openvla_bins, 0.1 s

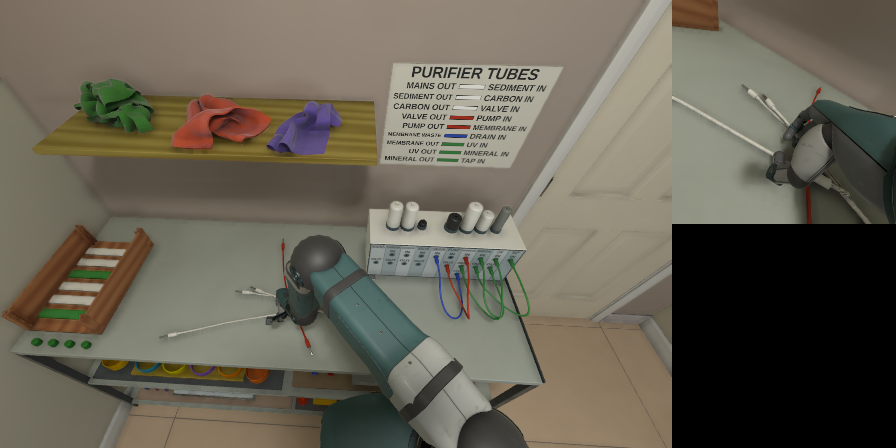R -199 298 1038, -35 67 65, -22 -73 64, 12, tips 18 27 107, 17 66 108, 6 43 74. Base. Head 2 48. Camera 1794, 0 -67 -74

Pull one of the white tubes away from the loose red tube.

128 128 128 128 128 128 34 128 128 128 128 128 128 128 128 128 128 128 128 128 128
